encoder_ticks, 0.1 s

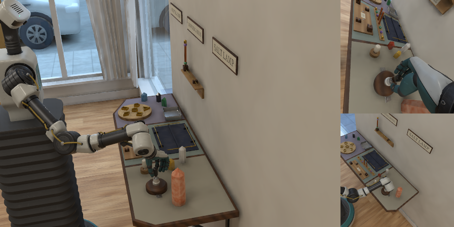R joints 34 34 68 61 -87 -59, 530 -416 92, -1 0 -100, 64 77 -1, 31, tips 15 24 124, 21 70 125, 4 70 125, -13 70 122, -28 69 110. Torso joints 445. Base. Camera 346 -1784 1049, 17 88 -44, 98 -21 -4
2436,2438,2821,2741,1058,1372,31,15,24,124,21,70,125,4,70,125,-13,70,122,-28,69,110,445,0,0,2048

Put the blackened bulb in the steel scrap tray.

2318,2449,2984,2648,1189,1690,31,15,24,124,21,70,125,4,70,125,-12,71,122,-27,73,110,445,0,0,2048
